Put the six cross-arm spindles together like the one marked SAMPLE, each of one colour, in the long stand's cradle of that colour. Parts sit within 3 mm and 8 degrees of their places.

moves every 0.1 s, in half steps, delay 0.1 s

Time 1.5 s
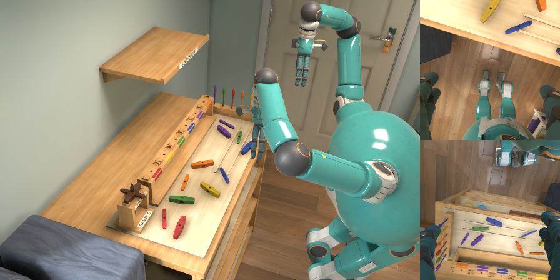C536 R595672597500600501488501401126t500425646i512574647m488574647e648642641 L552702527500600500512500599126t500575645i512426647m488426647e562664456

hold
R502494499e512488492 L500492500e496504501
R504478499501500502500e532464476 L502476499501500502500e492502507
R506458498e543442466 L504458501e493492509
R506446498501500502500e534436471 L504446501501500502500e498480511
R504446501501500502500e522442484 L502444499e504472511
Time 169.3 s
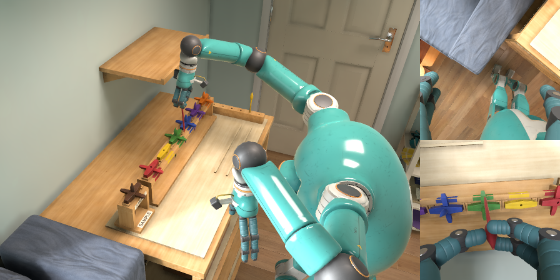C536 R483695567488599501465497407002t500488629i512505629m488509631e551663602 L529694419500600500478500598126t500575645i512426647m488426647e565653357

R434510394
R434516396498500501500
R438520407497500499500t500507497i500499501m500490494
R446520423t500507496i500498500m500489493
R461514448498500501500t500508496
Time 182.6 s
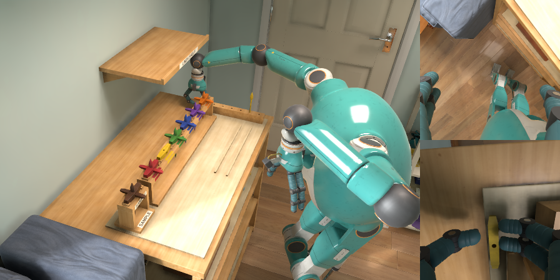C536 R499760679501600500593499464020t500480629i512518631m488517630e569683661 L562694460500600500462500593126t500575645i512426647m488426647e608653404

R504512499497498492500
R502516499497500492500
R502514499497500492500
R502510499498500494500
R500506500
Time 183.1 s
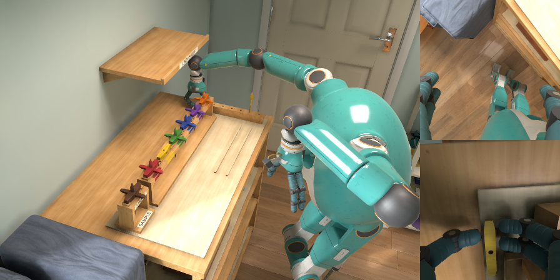C536 R500763679507600497593492465020t500480629i512518631m488517630e565686658 L562694460500600500462500593126t500575645i512426647m488426647e608653404

hold
hold
Rt500504501i500496500m500496501
Rt500505501i500495500
Rt500505500i500495500m500495500
Rt500504500i500495500m500494500
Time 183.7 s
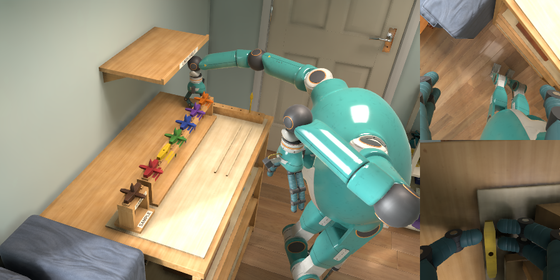C536 R500764679508600497593492465015t500483630i512515631m488515631e564687658 L562694460500600500462500593126t500575645i512426647m488426647e608653404

Rt500504500i500495500m500495500
Ri500495500m500495500
Rt500498499i500497499m500500499
Rt500504496i500496497m500495497
Rt500509494i500493495m500492495
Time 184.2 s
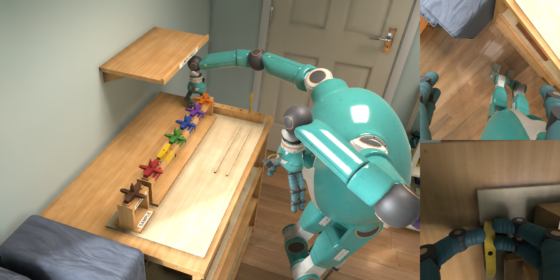C536 R500764679508600497593492465008t500486630i512510632m488511632e564687658 L562694460500600500462500593126t500575645i512426647m488426647e608653404

Rt500513492i500491494m500490494
hold
Rt500514492i500490494m500489494
hold
hold
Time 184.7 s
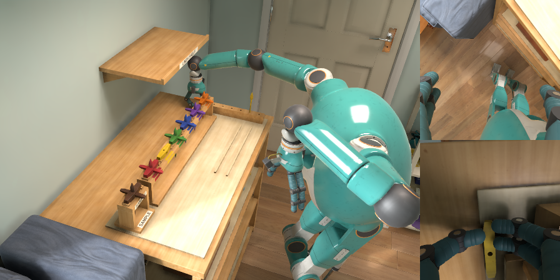C536 R500764679508600497593492465007t500486630i512510631m488511631e564687658 L562694460500600500462500593126t500575645i512426647m488426647e608653404

R497494503502500506500
R496486506506500513500
R496476514510502522500
R498472520510502530500e561454542
R508466529511502532500
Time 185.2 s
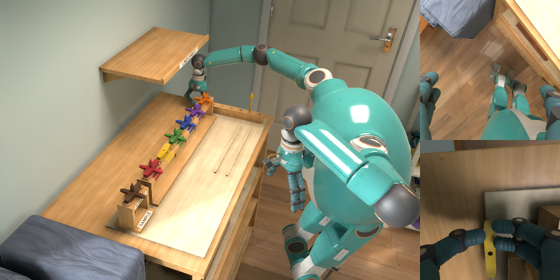C536 R499760681495600502593505465007t500486630i512510631m488511631e570683662 L562694460500600500462500593126t500575645i512426647m488426647e608653404

R520458533510504530500
R533450535507508525500
R545446531503510520500
R561442517500510513500
R577438501498510507500
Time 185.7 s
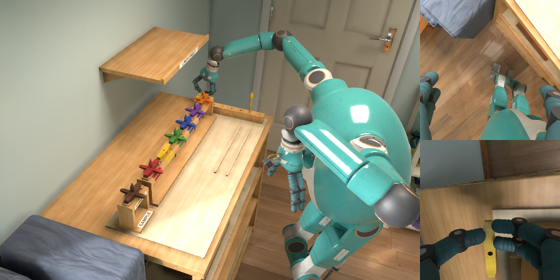C536 R506747690472595511587530460007t500486630i512510631m488511631e591670672 L562694460500600500462500593126t500575645i512426647m488426647e608653404

R588438478496510499500
R594438461494510496500
R596440454494510494500
R594442446494510494500
R578450426491516493500e569474487
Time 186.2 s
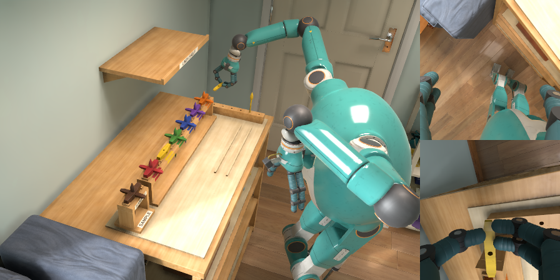C536 R531730681473596510582528451007t500486630i512510631m488511631e616654672 L562694460500600500462500593126t500575645i512426647m488426647e608653404

R555458407489522491500
R521478389487528492500
R491494376487534494500
R472504370487536494500
R466508370487536494500
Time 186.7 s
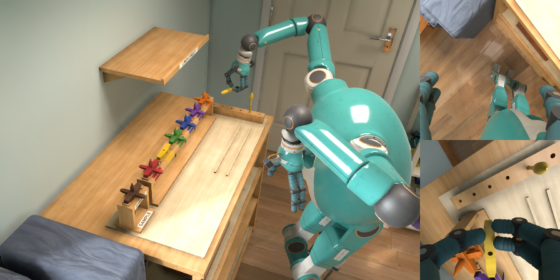C536 R539723653480598507568519429007t500486630i512510631m488511631e623651670 L562694460500600500462500593126t500575645i512426647m488426647e608653404

R464508371487536494500
R462508371490538495500
R462508373490538495500e374552484
R462508371490538495500e370546467
R462508371490538495500
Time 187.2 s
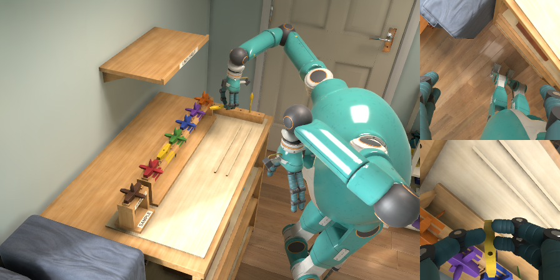C536 R529725618486599503540509409007t500486630i512510631m488511631e593663671 L562694460500600500462500593126t500575645i512426647m488426647e608653404

R464510373492538494500
R464508373491536493500
R464508373492536494500
R464510373494538494500e405520404
R466508378494536494500
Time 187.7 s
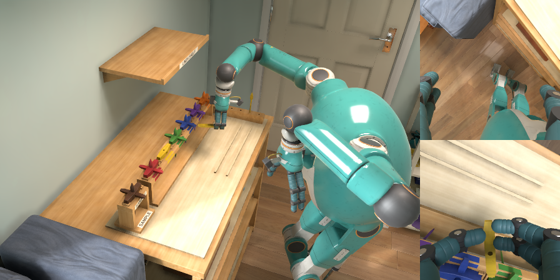C536 R519728583492600499507500400007t500486630i512510631m488511631e560674653 L562694460500600500462500593126t500575645i512426647m488426647e608653404

R477504415494526496500
R486504454497514499500
R490502472498508501500
R493502473497508499500
R493502473497508499500
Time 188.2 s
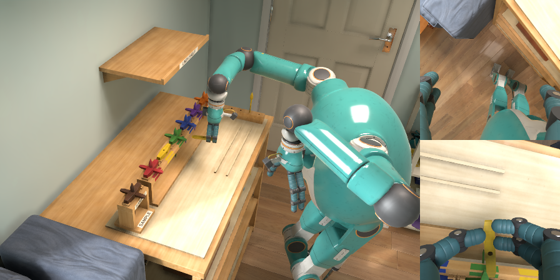C536 R514729565495600498488497401007t500486630i512510631m488511631e546676635 L562694460500600500462500593126t500575645i512426647m488426647e608653404

R493502468497506499500e489464474
R493502468497506499500e498408469
R492500471497508499500e505386460
R487498469497512499500e506394445
R473508441499520496500e497412406
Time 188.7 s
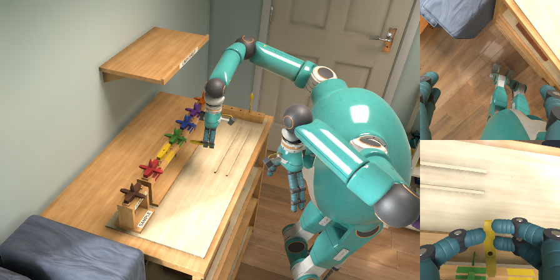C536 R512729556496600496481496402007t500486630i512510631m488511631e545661627 L562694460500600500462500593126t500575645i512426647m488426647e608653404

R453508419497526497500e491434376
R440508430497520497500e487478396
R438512460499512498500
R449512486
R463506496
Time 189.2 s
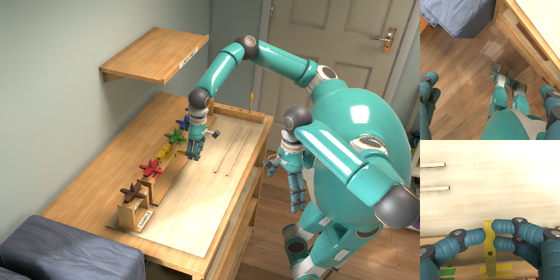C536 R498732541499600496465496406007t500486630i512510631m488511631e542650602 L562694460500600500462500593126t500575645i512426647m488426647e608653404

R480504498
hold
hold
hold
R491510505505500502500
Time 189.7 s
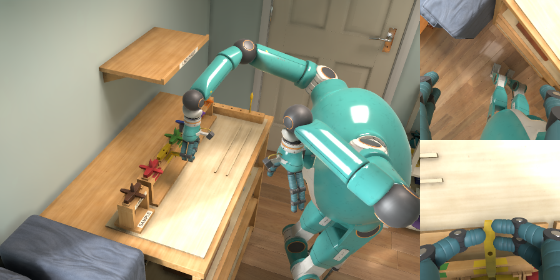C536 R495732540498600496465495406007t500486630i512510631m488511631e541653599 L562694460500600500462500593126t500575645i512426647m488426647e608653404

R483518506511498502500
R479514507
R477504508
R472500510
R466500512
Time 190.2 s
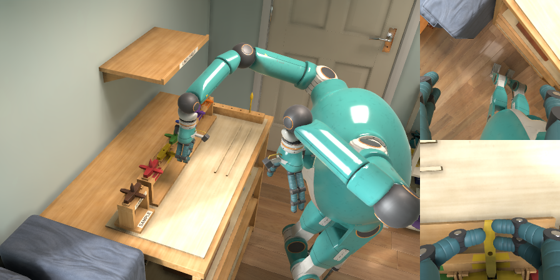C536 R490735543497600501466500406007t500486630i512510631m488511631e540655596 L562694460500600500462500593126t500575645i512426647m488426647e608653404

R457500515
R451500517
R457500515
R467502514
R481502507
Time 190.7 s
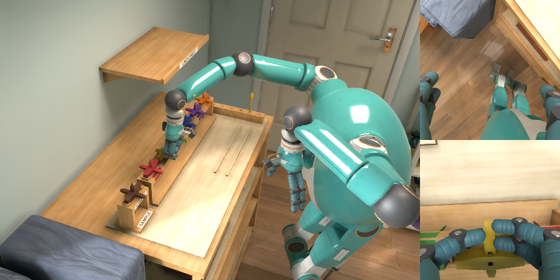C536 R478735547498600501466500406007t500486630i512510631m488511631e538662592 L562694460500600500462500593126t500575645i512426647m488426647e608653404

hold
hold
hold
R500500500t500507496i500494497m500494498
Rt500499500i500499500m500499500
Rt500498500i500502500m500502500
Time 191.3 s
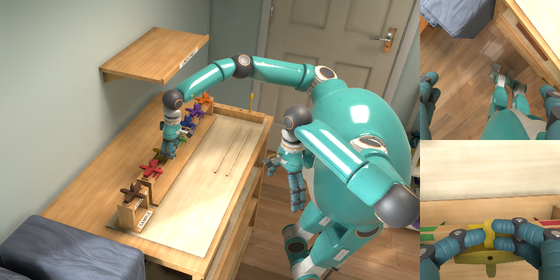C536 R477735547497600501466500406007t500486630i512510631m488511631e538663590 L562694460500600500462500593126t500575645i512426647m488426647e608653404

Rt500497500i500503500m500503500
Rt500495500i500507500m500506500
Rt500494500i500508500m500507500
Rt500496499
hold
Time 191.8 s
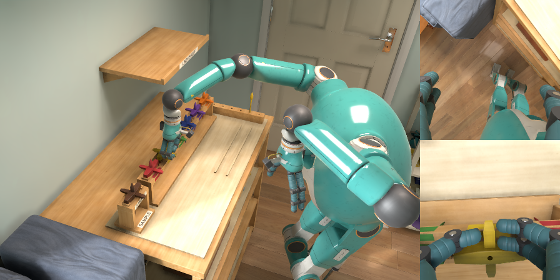C536 R477735547498600501466500406019t500480630i512517631m488517631e538663590 L562694460500600500462500593126t500575645i512426647m488426647e608653404

Rt500500499
hold
R502496499t500499500i500502499m500502499
R508488497
R515482506
R522478522
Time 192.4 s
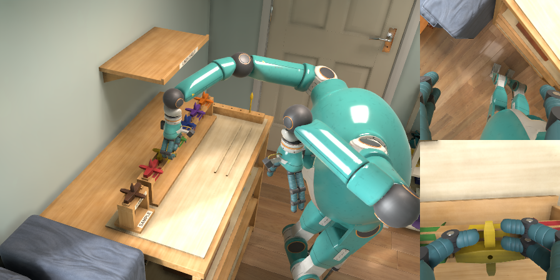C536 R478733547498600501466500406024t500479629i512520630m488520630e538662591 L562694460500600500462500593126t500575645i512426647m488426647e608653404

R535472545
R551464567
R563456584
R571454594
R575456599
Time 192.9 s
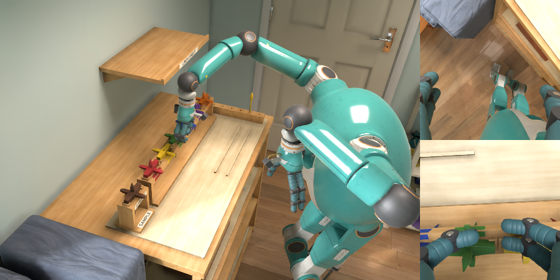C536 R491724564497600500466499406025t500479629i512521630m488521630e544649611 L562694460500600500462500593126t500575645i512426647m488426647e608653404

R575458601
R575460601
R575460601502500499500
R575462601e584488589
R575464601e591498587
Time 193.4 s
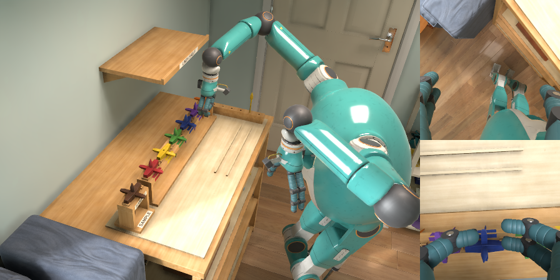C536 R511712591496600501466499406025t500479629i512521630m488521630e563640641 L562694460500600500462500593126t500575645i512426647m488426647e608653404

R574468603
R575470605502500499500
R577472605
R577476605
R577482607503500501500
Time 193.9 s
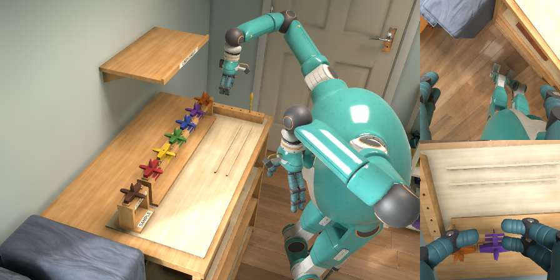C536 R532704619495600501466499406025t500479629i512521630m488521630e590646664 L562694460500600500462500593126t500575645i512426647m488426647e608653404

R577486605
R577494605503500501500
R577506607503500501500
R575524601503500503500e612560506
R569544590505500507500e619534490
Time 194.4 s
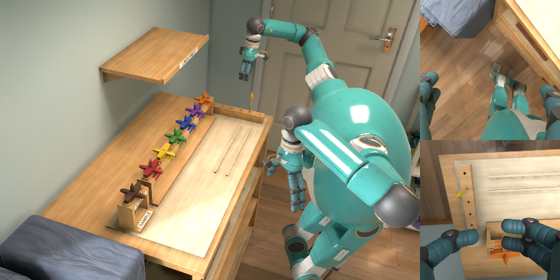C536 R553703647492600502466499406025t500479629i512521630m488521630e619667675 L562694460500600500462500593126t500575645i512426647m488426647e608653404

R555564568505502509500e608526482
R531578536506502511500e581526483
R512574511506500511500e552524486
R501550497506500511500e533514491
R501530496503502509500e516510492
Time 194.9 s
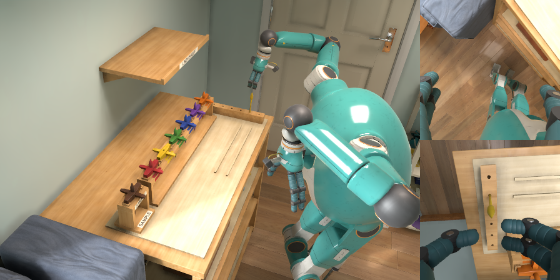C536 R563721659483598506465500406025t500479629i512521630m488521630e644675672 L562694460500600500462500593126t500575645i512426647m488426647e608653404

hold
R500502500
hold
hold
R498512501
R497526503
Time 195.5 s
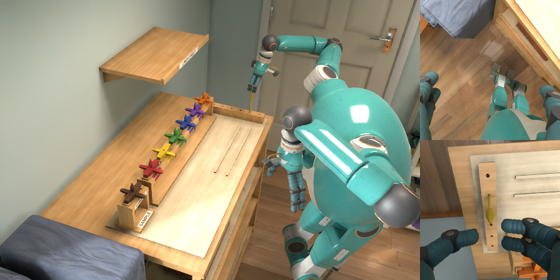C536 R563723659480598507465500406025t500479629i512521630m488521630e647677671 L562694460500600500462500593126t500575645i512426647m488426647e608653404

R497540503
R497546503t500505500i500496500m500496500e499476498
R498542501502500499500t500506500i500495500m500495500e497466499
R500532500e496470499
R500518500t500503500i500495500m500495500e497484499
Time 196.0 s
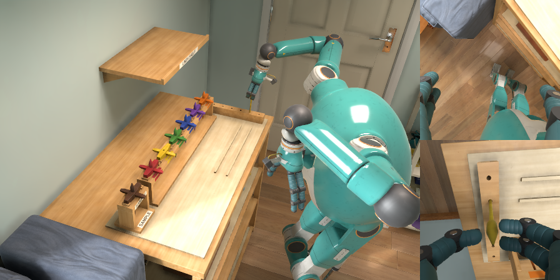C536 R562734659481598508465500406017t500483629i512517630m488517630e647672671 L562694460500600500462500593126t500575645i512426647m488426647e608653404

Rt500502500i500495500m500495500
Rt500502500i500495500m500495500
Rt500503500i500495500m500495500
Rt500504500i500495500m500495500
Rt500499500i500498500m500495500
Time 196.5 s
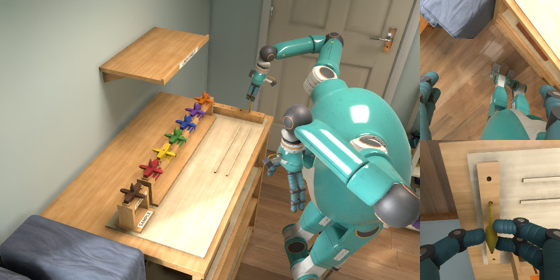C536 R562735659481598508465500406007t500486630i512511631m488511631e646670670 L562694460500600500462500593126t500575645i512426647m488426647e608653404

R500490500t500501498i500499499m500499499
R500474500t500505496i500497497m500497497
R500458500t500507496i500496497m500497497
R500448500t500505497i500497498
R496450495t500505498i500495499
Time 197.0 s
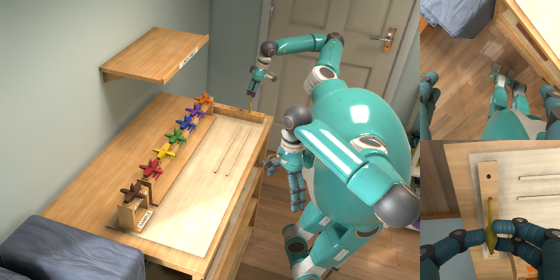C536 R562729659481598508465500406005t500487629i512510630m488509630e647670670 L562694460500600500462500593126t500575645i512426647m488426647e608653404

R489462487497500499500i500495498m500496498e481500507
R474462467e458494514
R458450445499500496500e431478520
R445442426499500496500e403468519
R434442413497500497500e383460511
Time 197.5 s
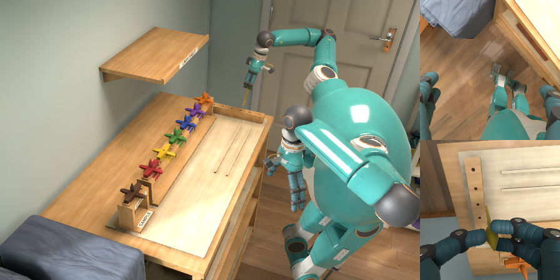C536 R555716650482598506465500406004t500488628i512508630m488509630e638667673 L562694460500600500462500593126t500575645i512426647m488426647e608653404

R426444407497500497500e374454501
R422450404497500497500
R420454405
R420460403497500499500
R417466402497498497500
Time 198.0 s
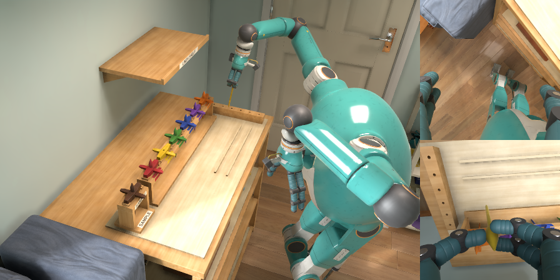C536 R534702624484599504464498407003t500488628i512508630m488509630e603656671 L562694460500600500462500593126t500575645i512426647m488426647e608653404

R415472402t500505498i500496498m500495498e388460439
R413478401497500499500e397462430
R411482402
R411488402497500499500
R411492402t500506497
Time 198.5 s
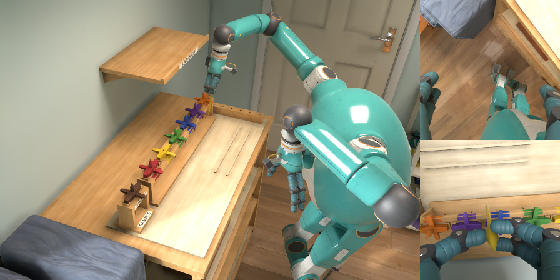C536 R511695597487599502464498407003t500488629i512508630m488509630e572646653 L562694460500600500462500593126t500575645i512426647m488426647e608654404

R410500404497500499500i500495497m500494497
R408504405497498499500t500507496i500494497
R407510407496498501500
R407514407496500501500m500493496
R414518418
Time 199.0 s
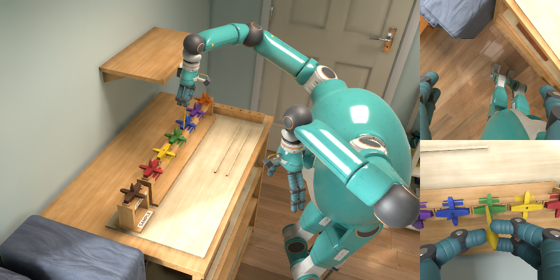C536 R486696571489599499465496407003t500488629i512508630m488509630e549646624 L562694460500600500462500593126t500575645i512426647m488426647e608653404

R425520431498500501500
R438520450
R457516466498498501500
R473508484t500506497m500494497
R487502494t500505498i500496498m500495498
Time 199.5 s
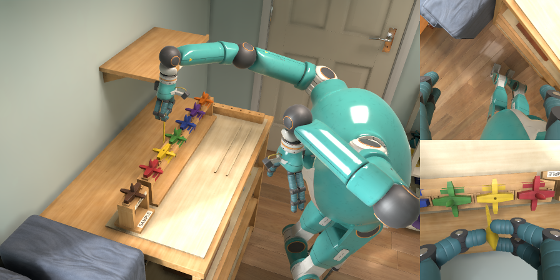C536 R469701555490600498465494407003t500488629i512508630m488509630e540655591 L562694460500600500462500593126t500575645i512426647m488426647e608653404

hold
hold
R502502493499500498500
R503504484497500497500
R503506478496500495500
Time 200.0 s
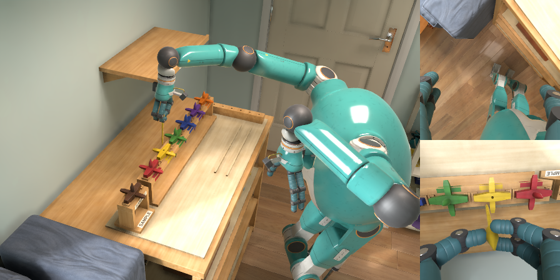C536 R469701554491600497465494407003t500488629i512508630m488509630e540656590 L562694460500600500462500593126t500575645i512426647m488426647e608653404

R502506480496500495500
R502510487
R501512496499500498500
R501514502
R501516502
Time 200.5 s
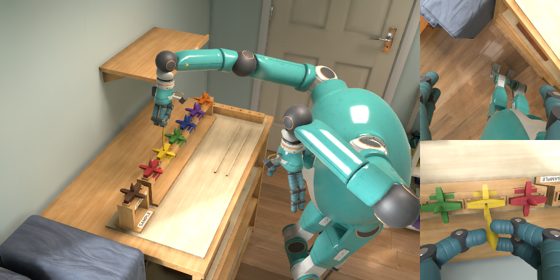C536 R470704551494600495465493407003t500488629i512508630m488509630e540659585 L562694460500600500462500593126t500575645i512426647m488426647e608653404

hold
R500504500
hold
hold
R500514500
R500530500
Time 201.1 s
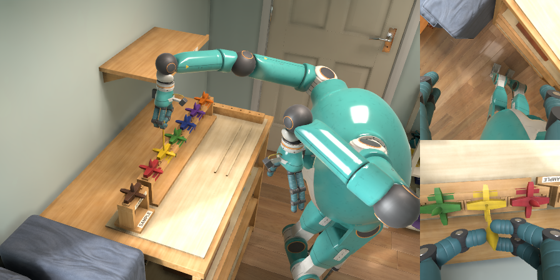C536 R470706551494600495465493407003t500488629i512508630m488509630e539659586 L562694460500600500462500593126t500575645i512426647m488426647e608653404

R500552500
R500568500
R500584500
R500588500
R500570500
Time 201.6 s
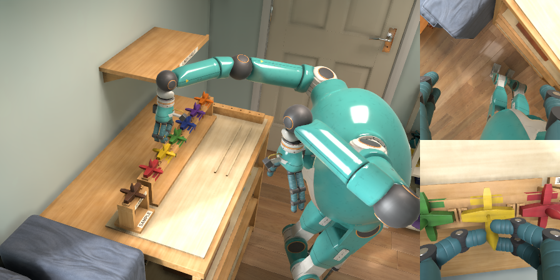C536 R470723551494600495465493407003t500488629i512508630m488509630e537665592 L562694460500600500462500593126t500575645i512426647m488426647e608653404

R500544500
R500520500
hold
Ri500495498m500494497
hold
R500500500t500503498i500497498m500496497
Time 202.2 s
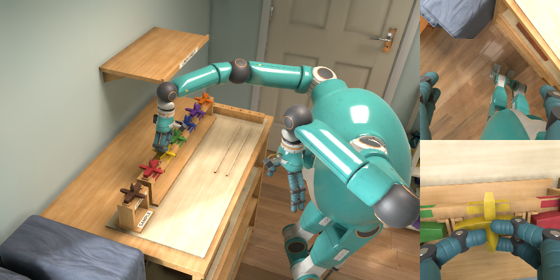C536 R470732551494600495465493407003t500488629i512508630m488509630e536670594 L562694460500600500462500593126t500575645i512426647m488426647e608653404

Rt500501499i500499499m500499499
Rt500499500i500501500m500501500
Rt500498500i500503500m500502500
Rt500497500i500504500m500504500
Rt500496500i500505500m500505500
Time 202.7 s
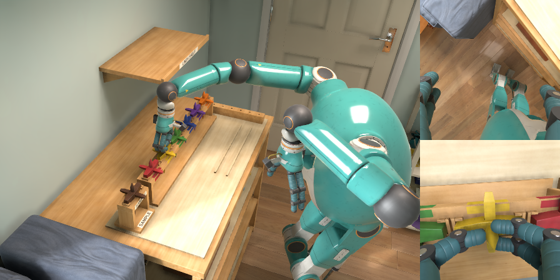C536 R470732551494600495465493407007t500486629i512510630m488510630e536670594 L562694460500600500462500593126t500575645i512426647m488426647e608653404

Rt500491500i500511500m500511500
Rt500494500i500509500m500508500
Rt500496500i500506500
hold
hold
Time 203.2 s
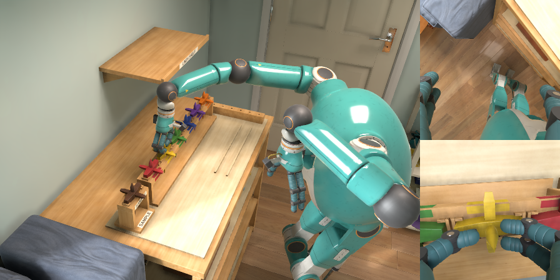C536 R470732551494600495465493407025t500478629i512521630m488520630e536670594 L562694460500600500462500593126t500575645i512426647m488426647e608653404

hold
R500498500
R500486500
R500474500
R504468499
R511468496501500497500
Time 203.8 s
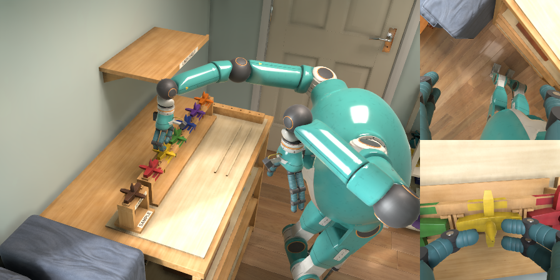C536 R470728551494600495465493407025t500478629i512521630m488520630e537669593 L562694460500600500462500593126t500575645i512426647m488426647e608653404

R533464491
R559460482503500497500
R586454474504500494500e516444539
R602450465504500494500
R601456461504500494500
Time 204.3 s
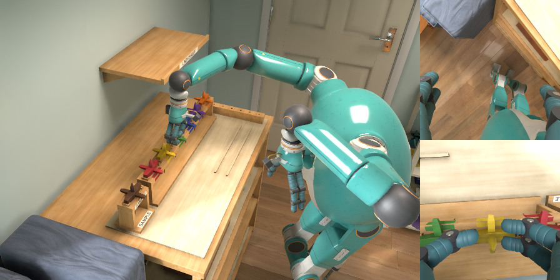C536 R485717546496600497465496406025t500478629i512521630m488520630e539659600 L562694460500600500462500593126t500575645i512426647m488426647e608653404

R586466462504500494500
R560476471502500495500e511470496
R536484481e512464487
R516492492501500497500e509476490
R505498496e502494493
